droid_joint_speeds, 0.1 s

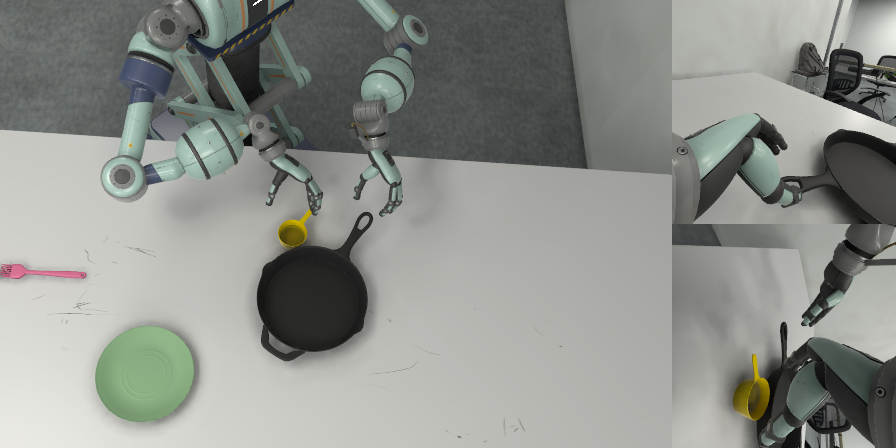R joints 59 56 -72 138 21 -85 23, 489 -213 108, 41 -49 -77, 76 65 0, 93, tips 15 -9 124, 21 98 127, 4 102 125, -12 103 122. L joints 61 17 -65 98 -153 70 -81, 619 -75 131, 15 -61 -78, -97 -25 0, 58, tips 15 -11 124, 21 -83 126, 4 -84 125, -12 -84 122. Torso joints 308. Camera 1009 -766 1685, -24 34 -91, 69 72 9

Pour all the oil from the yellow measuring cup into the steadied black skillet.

[-0.19, 0.15, -0.07, -0.19, -0.16, 0.49, -0.11, 0.03, 0.000, 0.000, 0.000, 0.000, 0.000, 0.000, 0.000, 0.000, 0.000, 0.000, 0.000, 0.000, -0.10, -0.18, -0.12, -0.27, -0.19, -0.19, 0.06, 0.39, 0.000, 0.000, 0.000, 0.000, 0.000, 0.000, 0.000, 0.000, 0.000, 0.000, 0.000, 0.000, 0.000]
